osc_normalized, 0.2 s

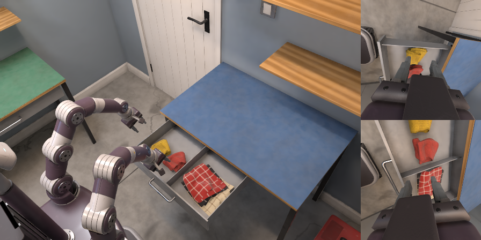R 475 -14 817, 40 0 -91, 91 0 40, 52. L 544 245 845, 31 0 -95, 95 0 31, 52. Base. Camera 68 -708 2066, 40 51 -76, 71 -70 -9

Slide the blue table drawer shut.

[-0.054, -0.012, -0.006, -0.002, 0.028, 0.001, 0.03, 0.000, 0.000, 0.000, 0.000, 0.000, 0.000, -0.10, 0.000, 0.000, 0.000]
